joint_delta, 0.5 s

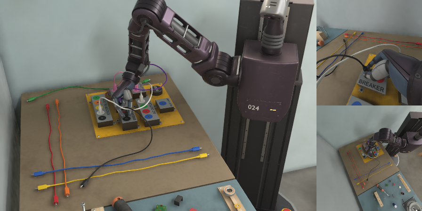R joints 159 38 84 132 -87 -70 -101, 184 -458 57, 51 41 -76, 50 -86 -13, 1, tips 12 29 104, 14 49 105, 6 38 53, -9 36 48, -18 35 43. Torso joints 503. Base. Camera 1254 -65 829, -81 -21 -55, -24 97 -1

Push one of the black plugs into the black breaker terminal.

R493511500495503493496499t502521492i504480491m500500500r500500499l500500500 T499 B500500500
